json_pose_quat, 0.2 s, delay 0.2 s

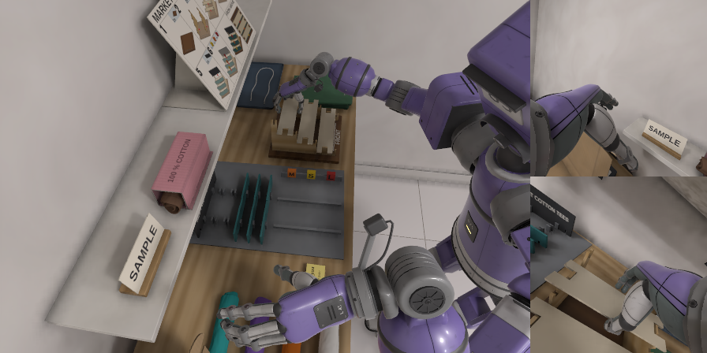R 403 -636 139, 3 0 -100, 97 -24 3, 62, tips 15 8 124, 24 85 125, 6 84 125, -11 43 57. L 551 206 518, 70 -46 -55, -68 -66 -31, 96, tips 15 12 123, 21 -106 124, 4 -106 125, -13 -107 122. Base. Camera 525 405 1026, -1 -63 -77, -100 7 -5
{"right": {"position": [0.403, -0.636, 0.139], "rotation": [0.009, 0.786, 0.618, 0.011], "gripper": 0.062, "thumb": [0.015, 0.008, 0.124], "index": [0.024, 0.085, 0.125], "middle": [0.006, 0.084, 0.125], "ring": [-0.011, 0.043, 0.057]}, "left": {"position": [0.551, 0.206, 0.518], "rotation": [0.047, 0.780, -0.408, 0.472], "gripper": 0.096, "thumb": [0.015, 0.012, 0.123], "index": [0.021, -0.106, 0.124], "middle": [0.004, -0.106, 0.125], "ring": [-0.013, -0.107, 0.122]}, "base": [0.000, 0.000, 0.000]}

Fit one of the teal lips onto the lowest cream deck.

{"right": {"position": [0.403, -0.636, 0.175], "gripper": 0.068, "thumb": [0.015, 0.005, 0.124], "index": [0.024, 0.088, 0.125], "middle": [0.006, 0.088, 0.125], "ring": [-0.010, 0.041, 0.064]}}
